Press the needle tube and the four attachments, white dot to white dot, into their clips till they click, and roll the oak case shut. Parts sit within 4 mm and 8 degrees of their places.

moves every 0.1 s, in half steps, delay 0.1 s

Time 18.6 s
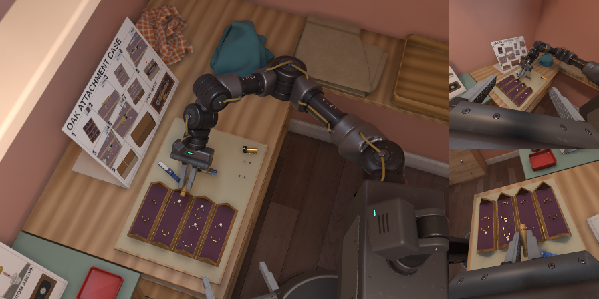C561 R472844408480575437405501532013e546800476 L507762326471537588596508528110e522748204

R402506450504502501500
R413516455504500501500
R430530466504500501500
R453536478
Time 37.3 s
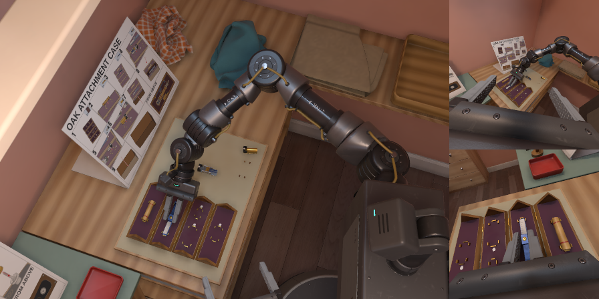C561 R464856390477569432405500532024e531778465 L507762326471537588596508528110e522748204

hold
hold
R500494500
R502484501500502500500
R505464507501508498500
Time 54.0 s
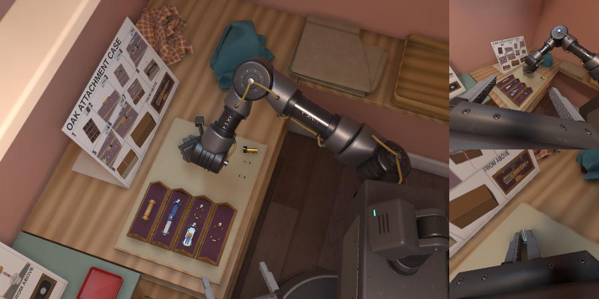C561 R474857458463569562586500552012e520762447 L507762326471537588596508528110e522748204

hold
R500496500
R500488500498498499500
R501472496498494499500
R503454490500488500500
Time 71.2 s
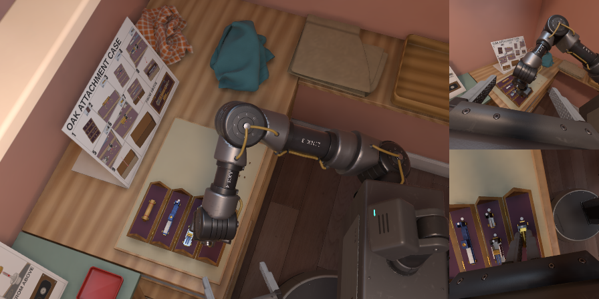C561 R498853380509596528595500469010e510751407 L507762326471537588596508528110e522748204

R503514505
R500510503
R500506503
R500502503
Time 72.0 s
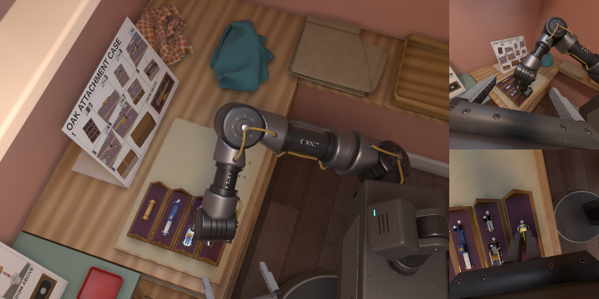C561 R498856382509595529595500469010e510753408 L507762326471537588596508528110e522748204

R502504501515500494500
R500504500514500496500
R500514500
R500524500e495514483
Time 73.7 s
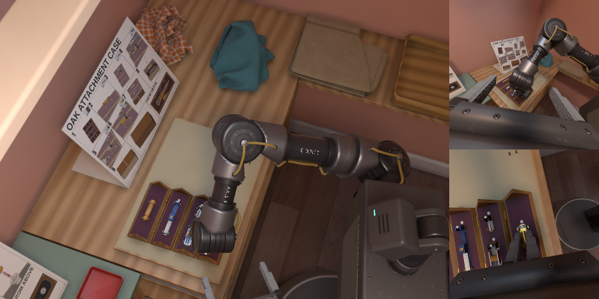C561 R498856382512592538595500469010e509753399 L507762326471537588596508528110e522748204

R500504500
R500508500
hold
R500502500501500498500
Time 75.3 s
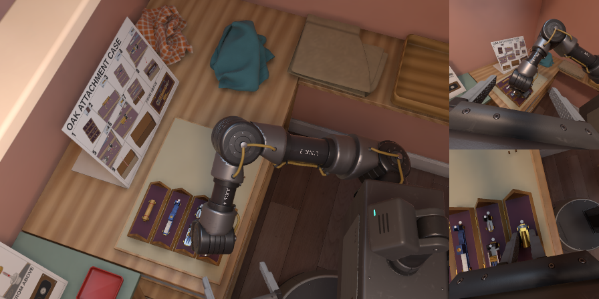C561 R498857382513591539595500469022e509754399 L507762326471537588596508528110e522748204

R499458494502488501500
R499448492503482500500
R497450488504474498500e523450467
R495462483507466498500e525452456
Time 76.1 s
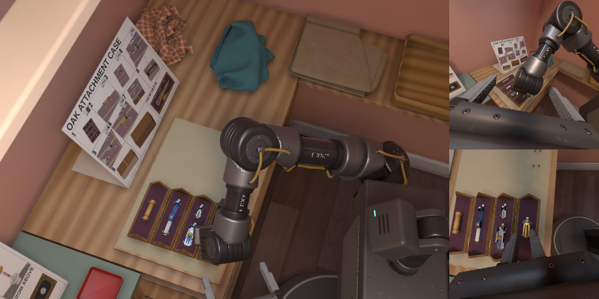C561 R497844377499589546600500502022e515741389 L507762326471537588596508528110e522748204

R494500482507460501500
R495500481506460502500
R495500481506460502500
R496500482508462503500
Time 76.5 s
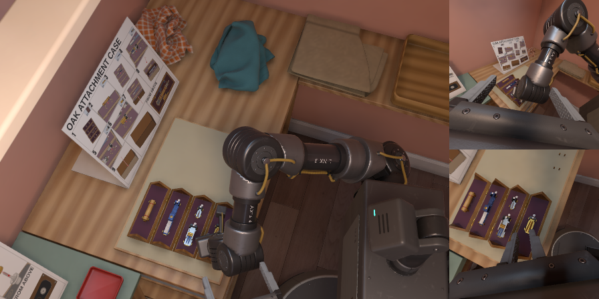C561 R496844374485586548596500529022e516740382 L507762326471537588596508528110e522748204

R496500482506462505500
R496500482505462504500
R494498482505462504500e512490479
R494500482506460505500
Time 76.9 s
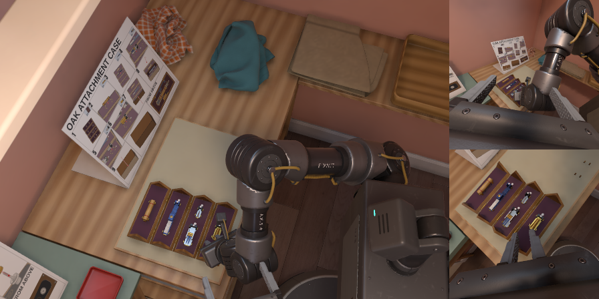C561 R495844370470584546584500554022e518739377 L507762326471537588596508528110e522748204

R496500482506460505500
R496500482505462504500
R495500483503462505500
R495502483502462507500e497508500
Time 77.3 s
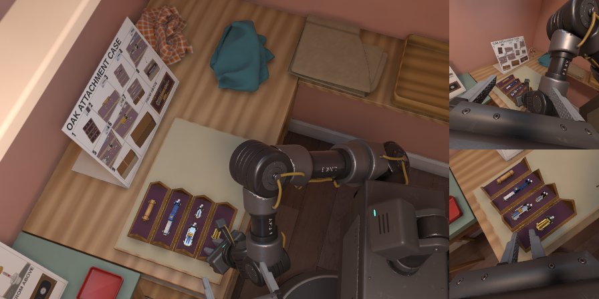C561 R494844366456581539565499576022e520737373 L507762326471537588596508528110e522748204

R496506482502462507500
R495512483503464505500
R496520486503470505500
R497522490502478504500
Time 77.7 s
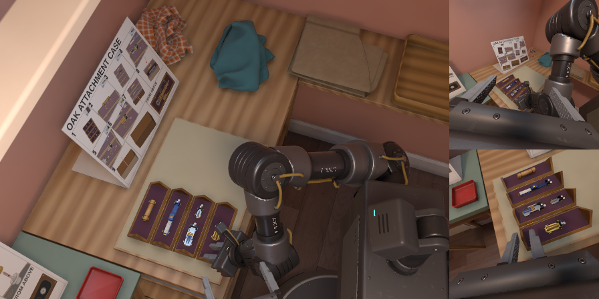C561 R493845363444578527543500590022e519739372 L507762326471537588596508528110e522748204

R499520492500484503500
R500514497
hold
hold
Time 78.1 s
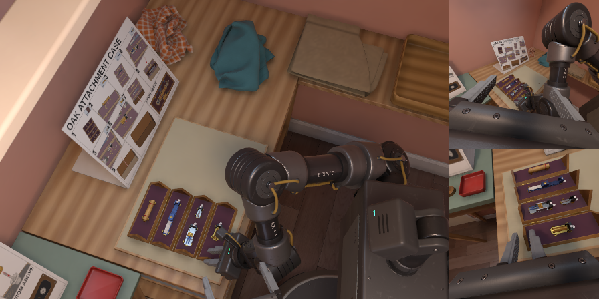C561 R492849361439577521532500595022e518743371 L507762326471537588596508528110e522748204

R500500500
hold
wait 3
R500512500500498500500e488520506
R500526500500496500500e477542510
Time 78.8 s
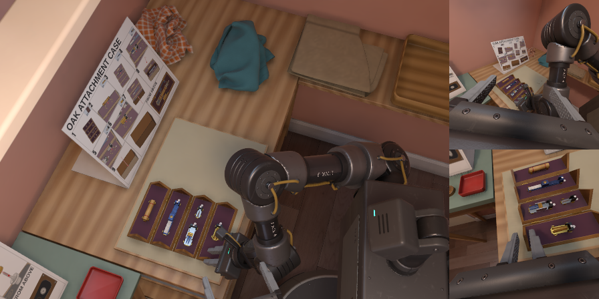C561 R492849361439577521532500595022e517743371 L507762326471537588596508528110e522748204

R500532500e478546505
R500528500
R501516498
R501506498
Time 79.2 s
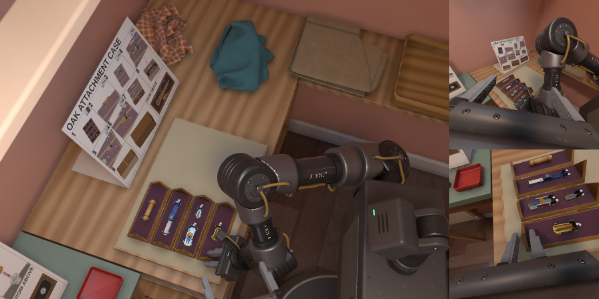C561 R492855361439577519530500595022e514751372 L507762326471537588596508528110e522748204

hold
hold
hold
R502500501500500500478
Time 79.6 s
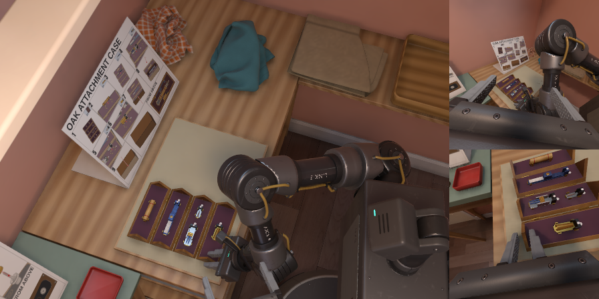C561 R492856361439577519530500595022e513752372 L507762326471537588596508528110e522748204

hold
hold
hold
hold
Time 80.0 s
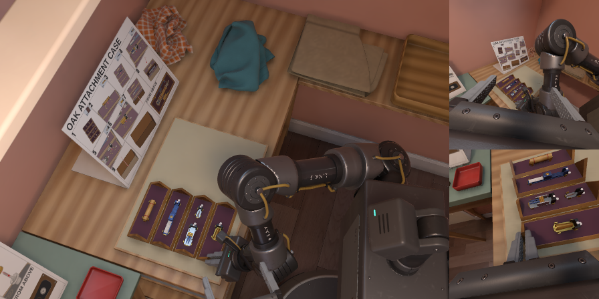C561 R493856361439577519530500595007e513752372 L507762326471537588596508528110e522748204

hold
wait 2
R499498502498500493509
R496494502495500483500
R493492502493500474500
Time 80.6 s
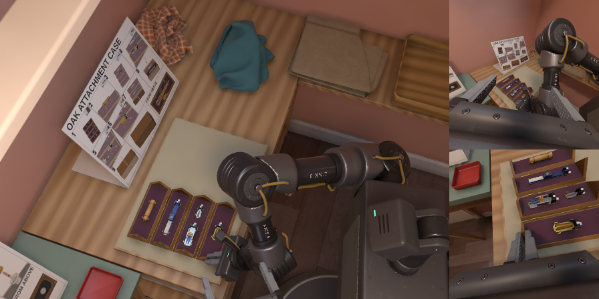C561 R492855361441579519530500595007e513751373 L507762326471537588596508528110e522748204

R492490504489500469500
R492488504489500466500
R490488503490500464500
R489490504490500464500
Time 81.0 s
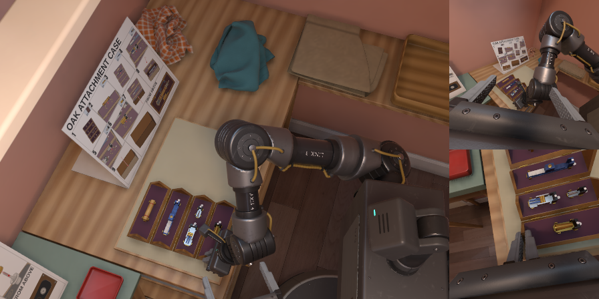C561 R491853361461591513530500595007e511747393 L507762326471537588596508528110e522748204

R489490504487500464500
R488492503487500464500
R488492503489500466500
R488494503489500466500
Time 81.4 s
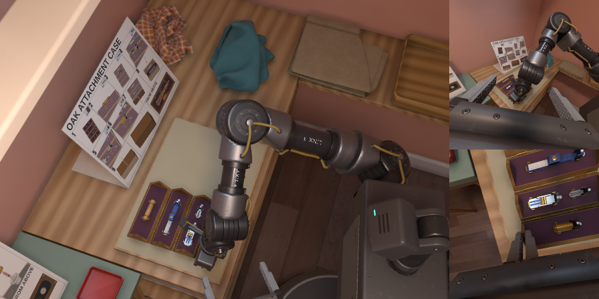C561 R489851362485599505530500595007e511748407 L507762326471537588596508528110e522748204

R488496503489500466500e498514516
R488498503490500464500
R485500503490500467500
R481502505492500478500
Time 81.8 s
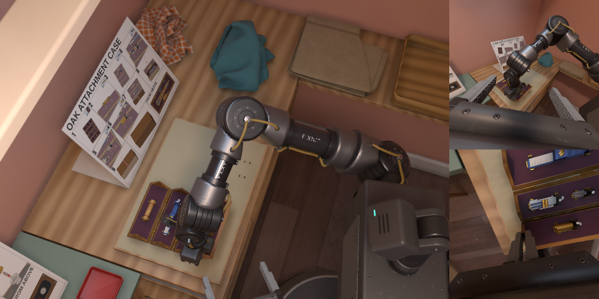C561 R487850363507600498530500595007e511751411 L507762326471537588596508528110e522748204

R474502507
R470506509
R470508509
R473512509
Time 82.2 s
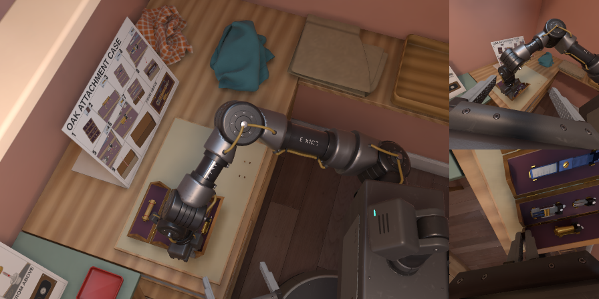C561 R481851364517598494530500595007e509754410 L507762326471537588596508528110e522748204

R474514507
R482512506
R489510504
hold
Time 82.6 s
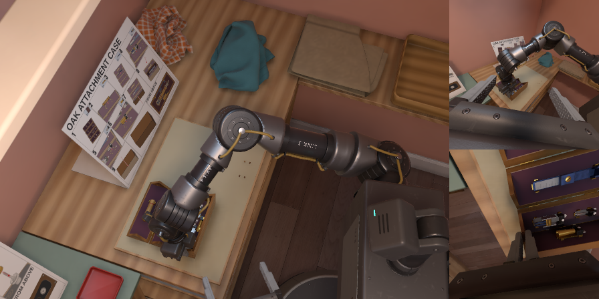C561 R477853366517598494530500595007e508756408 L507762326471537588596508528110e522748204

hold
hold
R499502502500500500515
hold
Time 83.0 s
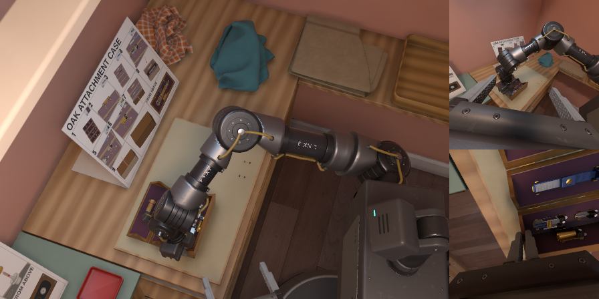C561 R476853366517598494531500595007e508757408 L507762326471537588596508528110e522748204

hold
hold
R501494498
R498488499502498501500
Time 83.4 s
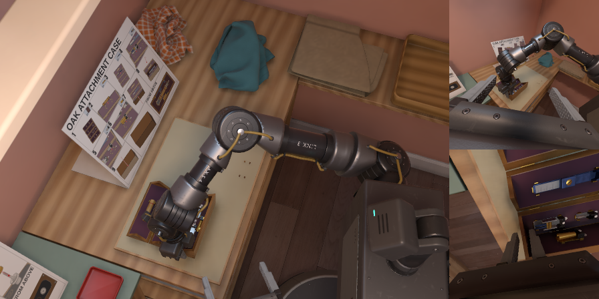C561 R476854366517598494531500595022e508757408 L507762326471537588596508528110e522748204

R490476503502498504500
R475464509503500510500
R452460516505502517500
R426464523507500523500
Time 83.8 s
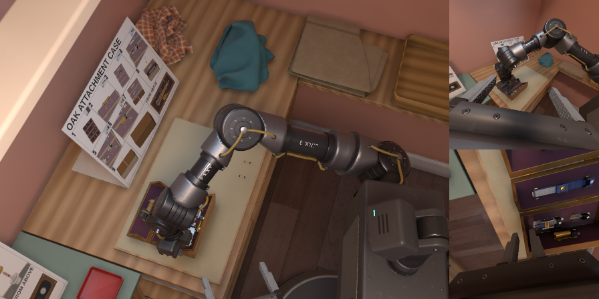C561 R473848367512599496530500595022e509754407 L507762326471537588596508528110e522748204

R407476528509500530500
R393490533511500534500
R400508530510500533500e489530489
R415526527508500529500e482548496
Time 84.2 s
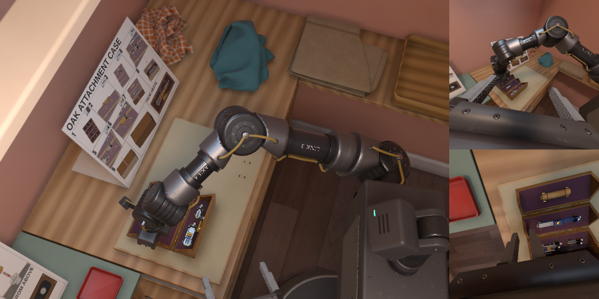C561 R454844373492600503530500595022e510751404 L507762326471537588596508528110e522748204

R434542522507500523500e483554499
R458552515505500517500e485548496
R478548505503500510500e489546501
R489536501e492538504
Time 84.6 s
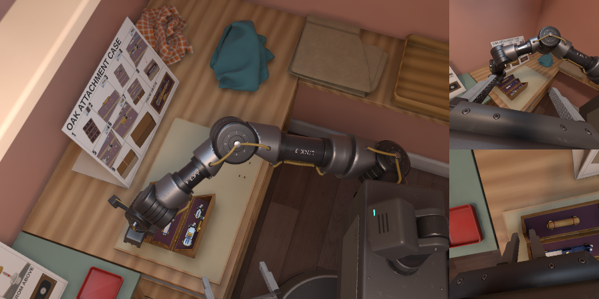C561 R442853377478597507530500595022e507761403 L507762326471537588596508528110e522748204

R496522502
R499510502
R500504500
hold
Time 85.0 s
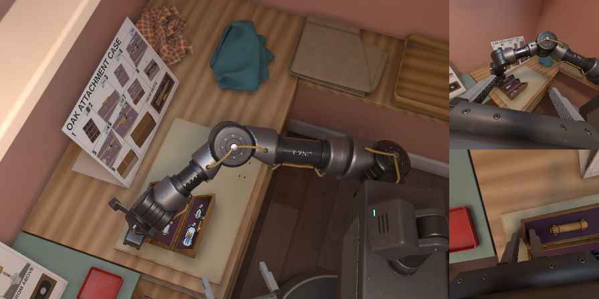C561 R441857377477597507530500595022e506766403 L507762326471537588596508528110e522748204

hold
hold
R500498500500500500478
hold
hold
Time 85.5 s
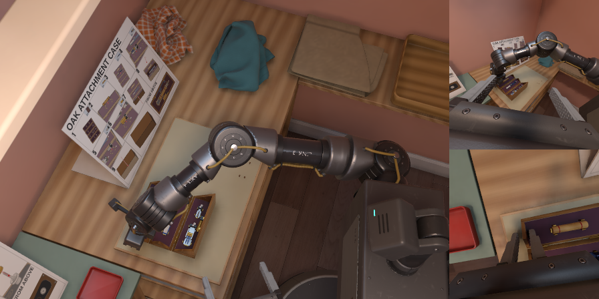C561 R441857377477597507530500595021e506766403 L507762326471537588596508528110e522748204

hold
hold
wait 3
R503490500503500512509
R506478499507500523500
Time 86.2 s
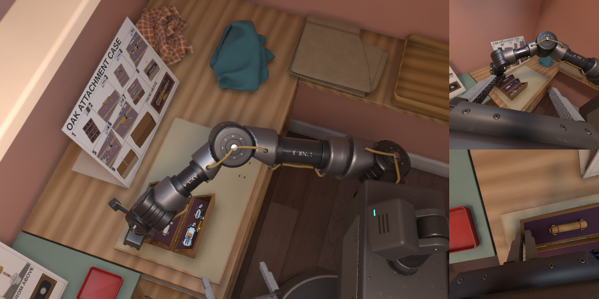C561 R441857377477597507530500595007e506766403 L507762326471537588596508528110e522748204

R511464499509500530500
R517456495509500530500
R526450493511502529500
R536446490509502527500
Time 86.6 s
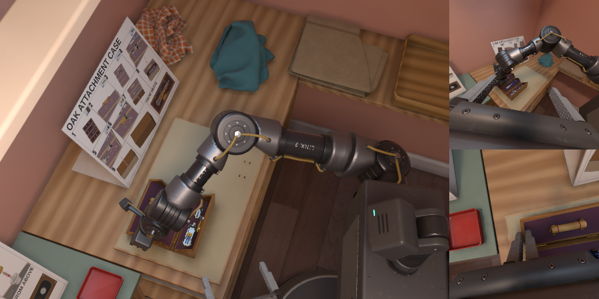C561 R443850377459590513530500595007e507760408 L507762326471537588596508528110e522748204

R543448488509500527500
R550452486509500527500
R556462483509502527500
R558470482511502529500e509468446
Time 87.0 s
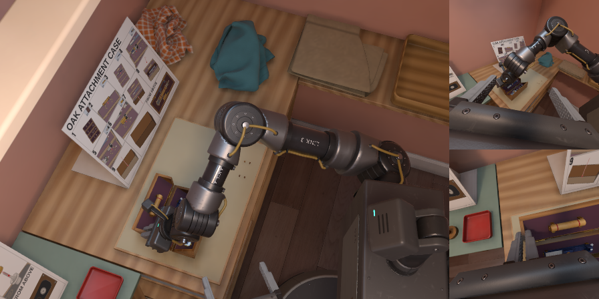C561 R451840374442579519531500595007e510751408 L507762326471537588596508528110e522748204

R552480482511500529500e512470420
R544488486509500527500e513474409
R526494493505500517500e511486435
hold
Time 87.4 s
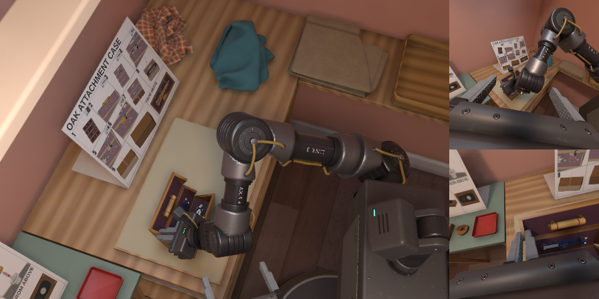C561 R461835371427564524531500595007e512745393 L507762326471537588596508528110e522748204

hold
hold
hold
hold
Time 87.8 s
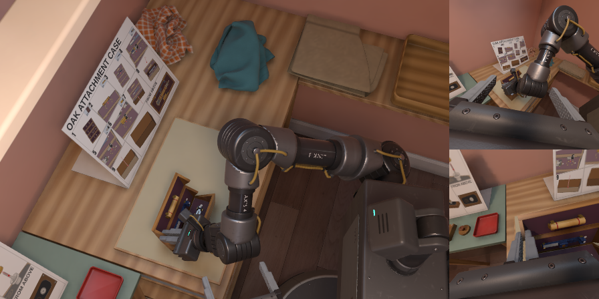C561 R462835370425562524531500595007e513744390 L507762326471537588596508528110e522748204

R518504494
R534510489e511492457
R548518484500500500500e515490436
R551522484e514500434
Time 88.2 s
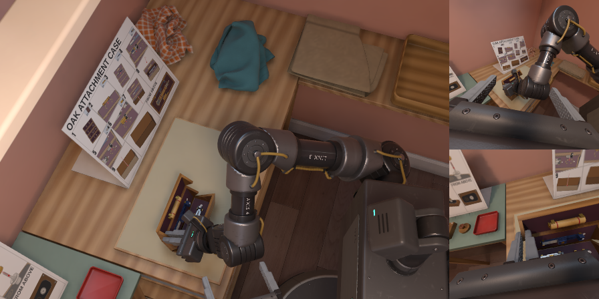C561 R465836369425562524531500595007e514744387 L507762326471537588596508528110e522748204

R547526486
R537528488
R521518493
hold
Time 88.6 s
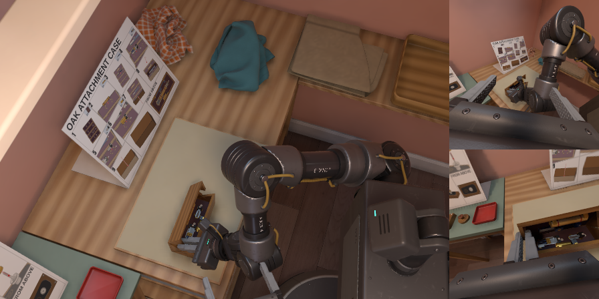C561 R475840366425561524531500595007e515745375 L507762326471537588596508528110e522748204

hold
hold
R500500500500500500511
hold
hold
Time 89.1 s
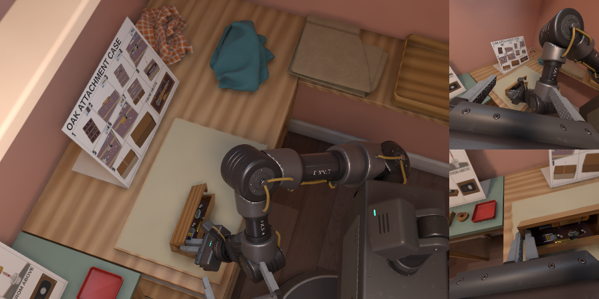C561 R476841366425562524531500595007e515746374 L507762326471537588596508528110e522748204

hold
R506500499498500496500
R515502497497500490500
R522500495496500486500
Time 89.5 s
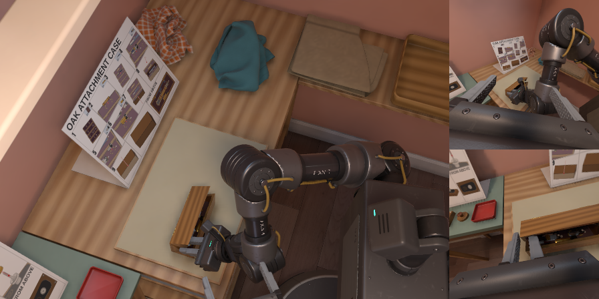C561 R476842366426562524531500595018e515745375 L507762326471537588596508528110e522748204

R526494493495500483500
R526488493496500486500
R525492491
R523496493
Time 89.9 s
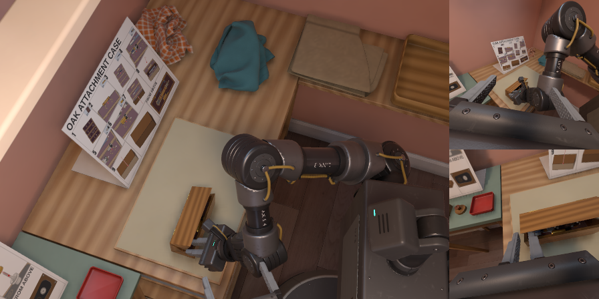C561 R480841365432570522531500595018e516742380 L507762326471537588596508528110e522748204

R522498492
R518490494
R510480497
R501460508500498500500
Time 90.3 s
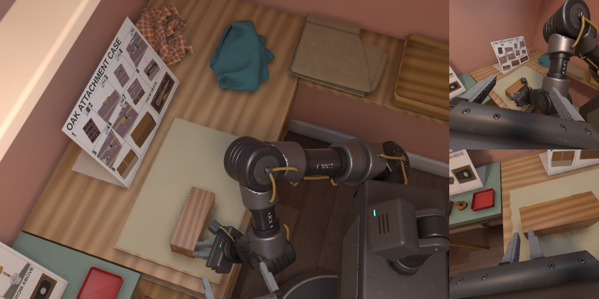C561 R485840363433571522531500595018e517740377 L507762326471537588596508528110e522748204

R493442522500492500500e531434545
R491442524500490500500e538430543
R496468515e524460524
Re505490507
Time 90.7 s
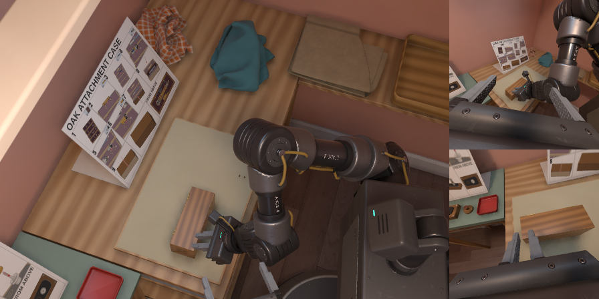C561 R484831365432571520527500596018e523729383 L507762326471537588596508528110e522748204

hold
hold
R488472531500486500540
R479442562500472500540
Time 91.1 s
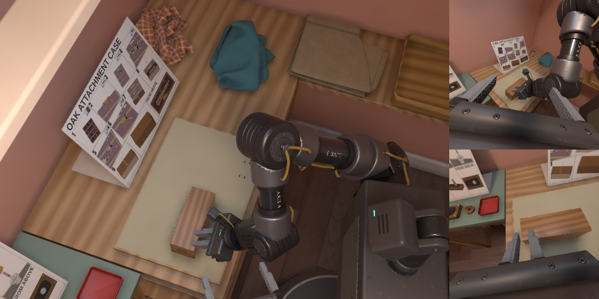C561 R484829366432571519526500597018e523728384 L507762326471537588596508528110e522748204

R473430583499464502540
R474438579497466500540
R479452560500474500540
R486466534500482500540
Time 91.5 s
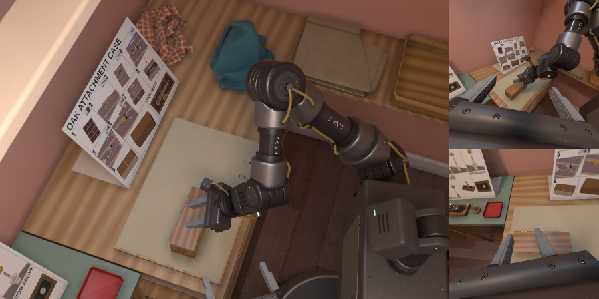C561 R480817380429571503505500600051e529723420 L507762327471537588596508528110e522748204

R493484512502490501540
R498494503500498500531
R500500500500500500500
hold
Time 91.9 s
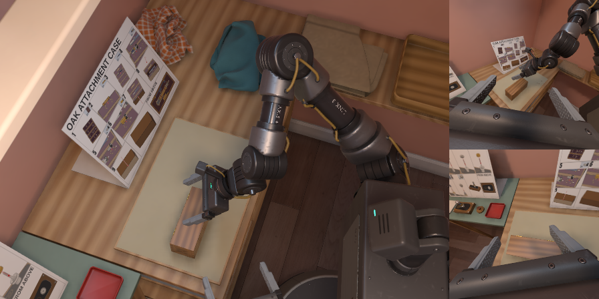C561 R478812385429571498496500600108e533725434 L507762326471537588596508528110e522748204

hold
hold
hold
hold
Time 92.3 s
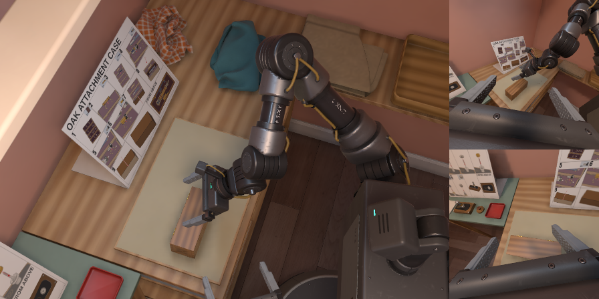C561 R478812385429571498497500600110e533725434 L507762326471537588596508528110e522748204

hold
hold
hold
hold
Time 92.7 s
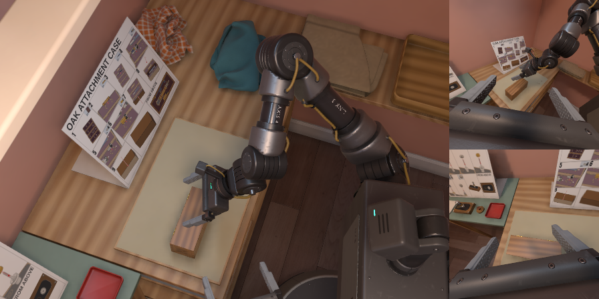C561 R478812385429571498497500600110e533725434 L507762326471537588596508528110e522748204

hold
hold
hold
hold
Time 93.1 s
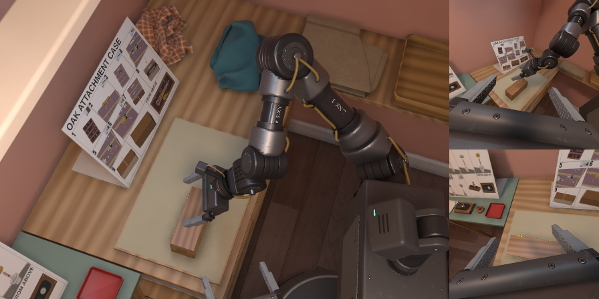C561 R478812385429571498497500600110e533725434 L507762326471537588596508528110e522748204

done
